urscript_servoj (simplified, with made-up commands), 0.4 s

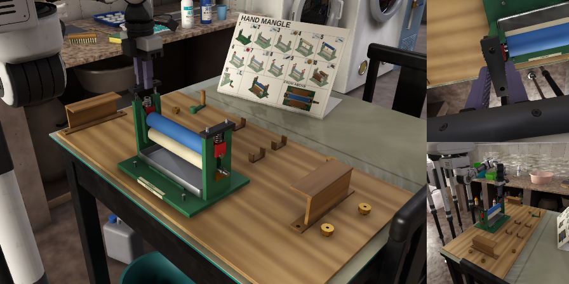R joints -90 103 78 135 72 89 -47, 548 109 229, -1 -1 -100, 1 -100 1, 21. Torso joints 661. Base. Camera 5 -724 609, 59 64 -49, 73 -68 0
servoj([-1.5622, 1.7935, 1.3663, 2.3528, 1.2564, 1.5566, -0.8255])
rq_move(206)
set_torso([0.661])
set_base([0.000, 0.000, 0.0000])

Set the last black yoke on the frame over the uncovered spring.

servoj([-1.5617, 1.7897, 1.3759, 2.3603, 1.2729, 1.5491, -0.8268])
rq_move(254)
set_base([0.000, 0.000, 0.0001])
